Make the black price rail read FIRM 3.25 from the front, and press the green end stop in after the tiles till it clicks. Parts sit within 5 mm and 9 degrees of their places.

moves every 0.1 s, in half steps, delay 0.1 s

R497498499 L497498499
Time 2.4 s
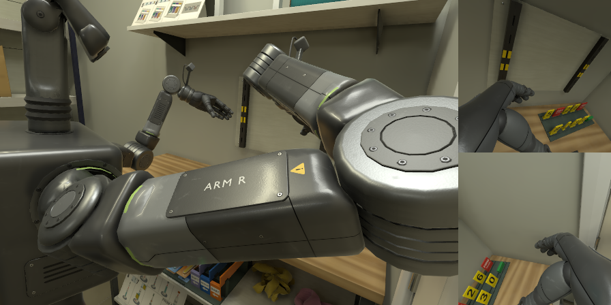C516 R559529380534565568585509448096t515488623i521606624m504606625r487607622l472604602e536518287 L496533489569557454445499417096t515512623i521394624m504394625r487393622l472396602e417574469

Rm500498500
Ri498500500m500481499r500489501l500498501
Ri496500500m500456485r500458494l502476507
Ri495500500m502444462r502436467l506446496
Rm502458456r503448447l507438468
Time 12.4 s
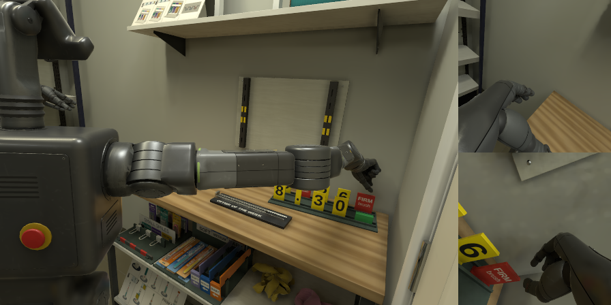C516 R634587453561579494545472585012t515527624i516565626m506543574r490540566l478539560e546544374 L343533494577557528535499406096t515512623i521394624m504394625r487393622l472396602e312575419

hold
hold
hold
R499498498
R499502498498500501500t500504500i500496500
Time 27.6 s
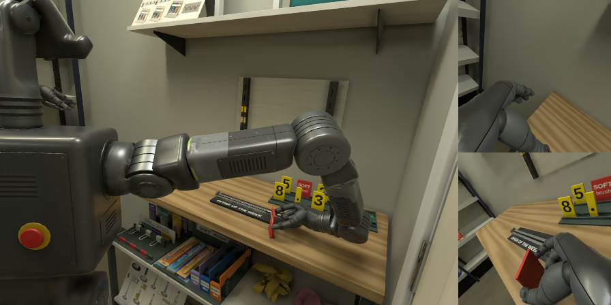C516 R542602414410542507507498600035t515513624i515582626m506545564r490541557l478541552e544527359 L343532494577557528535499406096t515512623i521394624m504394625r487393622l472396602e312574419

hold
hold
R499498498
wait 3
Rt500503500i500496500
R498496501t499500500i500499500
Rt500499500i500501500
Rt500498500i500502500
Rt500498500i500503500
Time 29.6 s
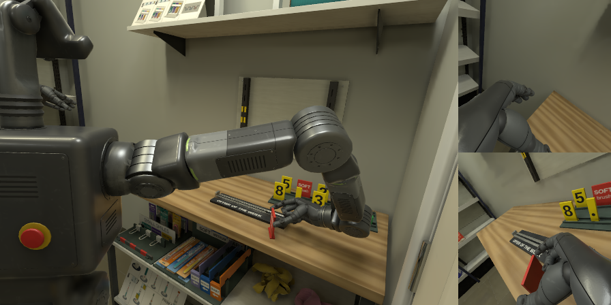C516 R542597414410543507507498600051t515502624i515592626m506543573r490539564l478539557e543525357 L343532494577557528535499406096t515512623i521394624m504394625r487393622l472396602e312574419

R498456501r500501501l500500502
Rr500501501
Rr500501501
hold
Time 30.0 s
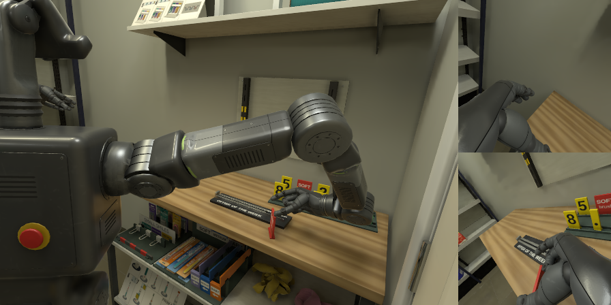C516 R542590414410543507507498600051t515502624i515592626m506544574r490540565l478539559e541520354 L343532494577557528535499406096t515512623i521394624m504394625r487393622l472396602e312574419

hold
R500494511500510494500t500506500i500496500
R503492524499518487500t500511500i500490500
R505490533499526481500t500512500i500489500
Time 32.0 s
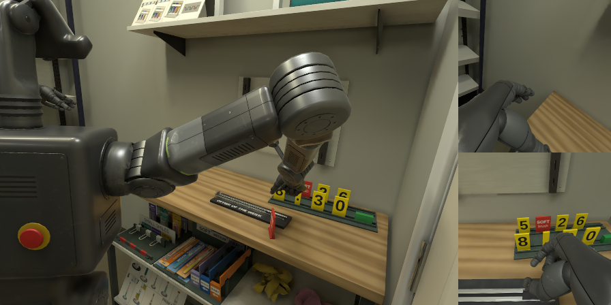C516 R547588438464580548578498562011t515529624i516565625m506543574r490540566l479539560e530506337 L343532494577557528535499406096t515512623i521394624m504394625r487393622l472396602e312574419

R495496498477532490500
R493498494475530491500
R492498490473528492500
R492498486470528490500
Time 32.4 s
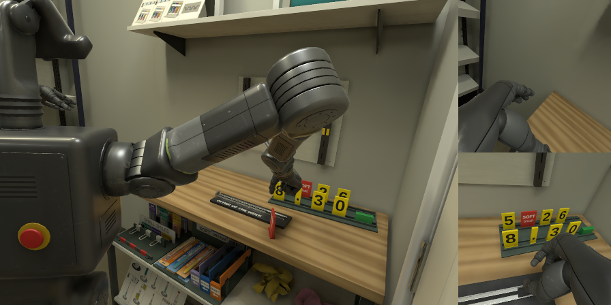C516 R547588437478589541590501545011t515528624i516565626m506543574r490540566l478539560e530505339 L343532494577557528535499406096t515512623i521394624m504394625r487393622l472396602e312574419

R491500482468528491500
R489500479468526489500
R488502477468524489500
R489500472466522490500
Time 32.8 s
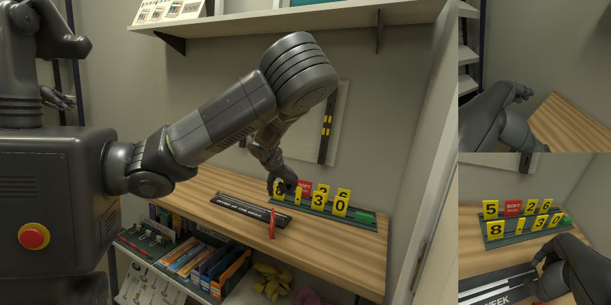C516 R546588434489596527596503529011t515528624i516565626m506543574r490540566l478539560e528498347 L343532494577557528535499406096t515512623i521394624m504394625r487393622l472396602e312574419

R490502470466522490500
R489502468464522491500
R489502468463520489500
R488502466463520489500e507504549
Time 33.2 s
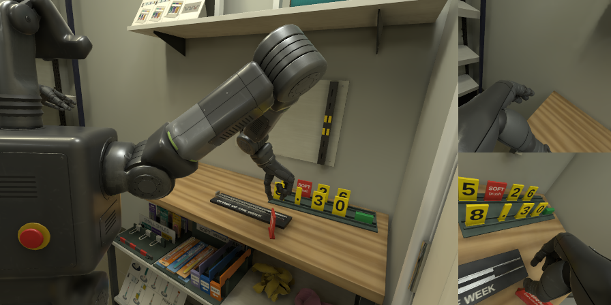C516 R544589427498600502599501512011t515528624i516565626m506543574r490540566l478539560e527494357 L343532494577557528535499406096t515512623i521394624m504394625r487393622l472396602e312574419

R488504466465518488500e517518543
R489504463467516488500e515518543
R489504463466516486500
R489504463467514488500
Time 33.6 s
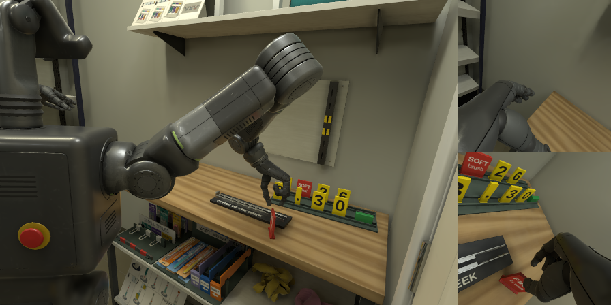C516 R543590420504598482600496502011t515528624i516565626m506543574r490540566l478539560e528495366 L343532494577557528535499406096t515512623i521394624m504394625r487393622l472396602e312574419

R489504468469514489500
R494502479479508491500
R496500491
hold
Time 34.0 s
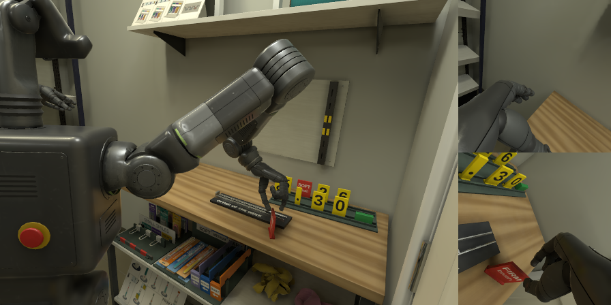C516 R541590414509592463599488495011t515528624i516565626m506543574r490540566l478539560e528496376 L343533494577557528535499406096t515512623i521394624m504394625r487393622l472396602e312574419

hold
hold
R499498498
R498498496
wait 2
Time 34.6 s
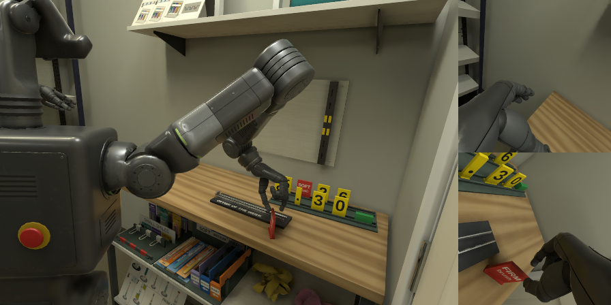C516 R541591413510592462599488495011t515528624i516565626m506543574r490540566l478539560e528496376 L343533494577557528535499406096t515512623i521394624m504394625r487393622l472396602e312574419

hold
R498516501t500503500i500497500
R499532503t500505500i500494500
R499546503i500494500
R500542500t500504500i501494500
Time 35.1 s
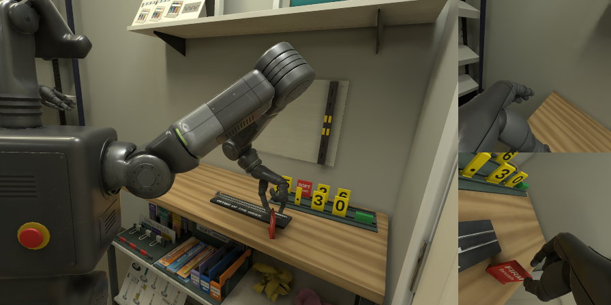C516 R541594413510592462599488495008t515530624i516563626m506543574r490540566l478539560e529498378 L343533494577557528535499406096t515512623i521394624m504394625r487393622l472396602e312574419

R499532498t500504500i501494500
R499518498t500504500i501494500
R497506499t500504500i501494500
Rt499504500i500495499
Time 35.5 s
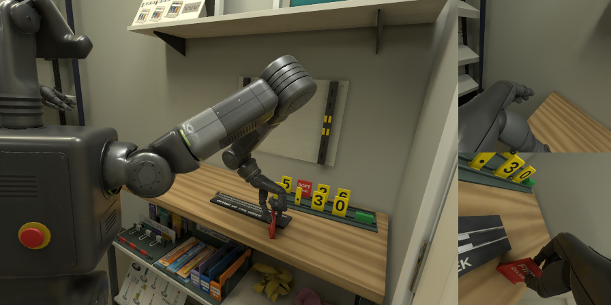C516 R541600413510592462599488495001t515534624i516557626m506543574r490540566l478539560e532503381 L343533494577557528535499406096t515512623i521394624m504394625r487393622l472396602e312574419

Rt500502499
Rt501506498i501492497m500500498r500500498l500500499
Rt502511496i502489496m500500497r500500497l501500497
R499486498t502512496i502489496m500500497
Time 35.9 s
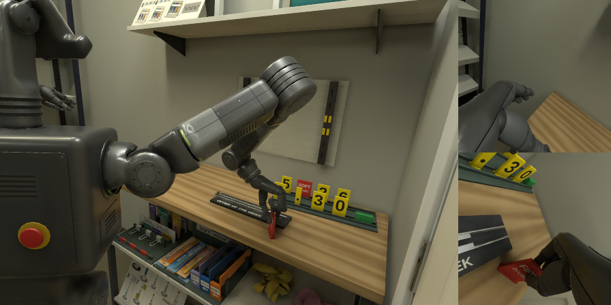C516 R541601414510592462599488495000t515536625i516554626m506543574r490540566l478539560e532503381 L343533494577557528535499406096t515512623i521394624m504394625r487393622l472396602e312574419

R500464500t501512496i502489496m500500497r500500497l501501497
R500450504500492500500m500500497r500500497l501500498
R502452510500478500500m500500497l500500498
R504466516500464500500m500500497r500500497l500500498
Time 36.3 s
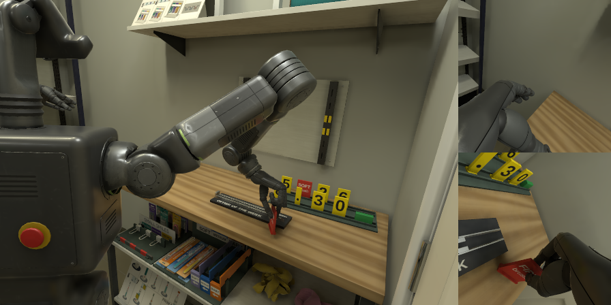C516 R541596414510592462599488496000t515537624i517553626m506543570r490540562l479540556e530500379 L343533494577557528535499406096t515512623i521394624m504394625r487393622l472396602e312574419

R506476521500460500500
R508484525500458500500m500500497r500501497l500501498
R508488525500460500500
R510492524500460500500m500500497l500501498e490486480
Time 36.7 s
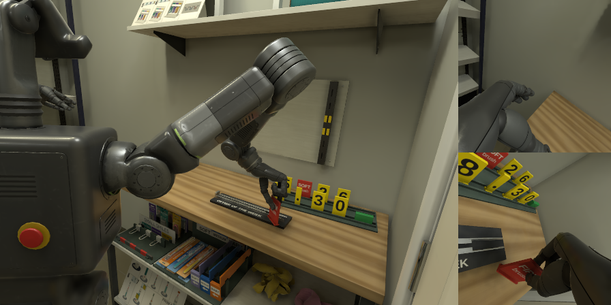C516 R543591418519592466597488521000t515537624i517553626m506544566r490540559l479540554e528496374 L343533494577557528535499406096t515512623i521394624m504394625r487393622l472396602e312574419

R509494522500460500500t502511496m500501498r499501498l500501498
R507496523502458499500
R507496523502460499500
R507498523502460499500t502511497m500501499r500502499
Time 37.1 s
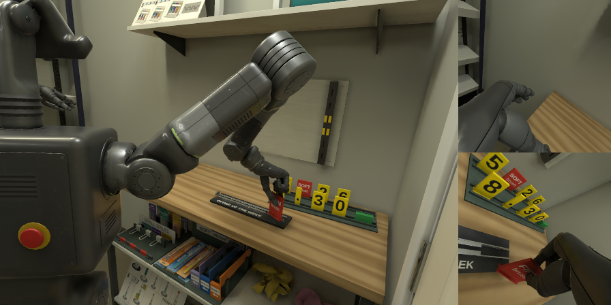C516 R545590422526592470590488543000t515537624i517553626m506544564r490541557l478541552e527494370 L343533494577557528535499406096t515512623i521394624m504394625r487393622l472396602e312574419

R509498522500460500500
R510498524500460500500
R511498526500460500500
R511504526502460499500
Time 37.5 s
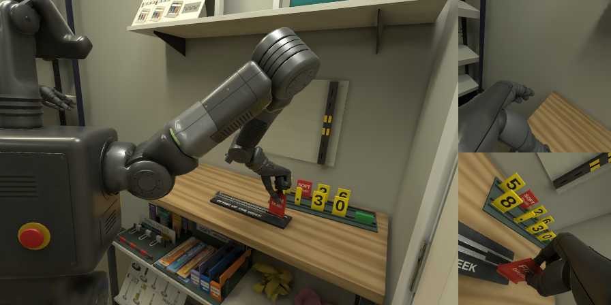C516 R548590428534592480573488567000t515537624i517553626m506545563r490543556l478541551e527493365 L343533494577557528535499406096t515512623i521394624m504394625r487393622l472396602e312574419

R510510524502464499500
R508512519500474500500
R504506509501486502500
hold
